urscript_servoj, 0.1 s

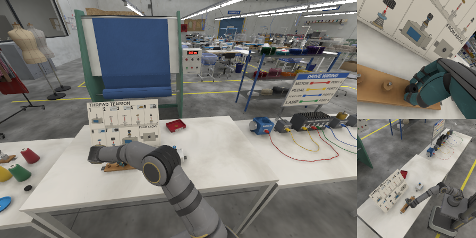R joints -19 47 26 72 119 -71 -75, 553 229 34, 0 0 -100, 73 -68 0, 18, tips 13 23 105, 18 53 105, 3 53 105. Torso joints 525. Base. Camera 22 127 636, 76 -30 -57, -37 -93 0
servoj([-0.3373, 0.8232, 0.4556, 1.2562, 2.0845, -1.2313, -1.3048])
rq_move(199)
set_thumb([0.013, 0.023, 0.105])
set_index([0.018, 0.053, 0.105])
set_middle([0.003, 0.053, 0.105])
set_torso([0.525])
set_base([0.000, 0.000, 0.0000])

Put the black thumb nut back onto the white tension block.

servoj([-0.3369, 0.8210, 0.4562, 1.2589, 2.0851, -1.2315, -1.3043])
rq_move(253)
set_thumb([0.014, 0.035, 0.102])
set_index([0.018, 0.049, 0.103])
set_middle([0.003, 0.051, 0.104])
